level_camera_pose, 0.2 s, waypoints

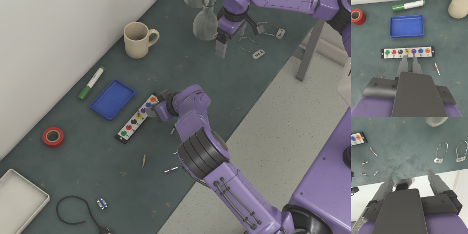R 198 1351 1080, 0 100 0, 57 0 82, 94. L -26 1473 914, -53 78 34, 70 17 69, 14. Camera 1546, 2 86 52, 100 -3 0
R550838520500600500557500582094 L494868479447578534570517569014

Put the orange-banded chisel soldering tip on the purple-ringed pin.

R549838520 L497866479447579530581537546014
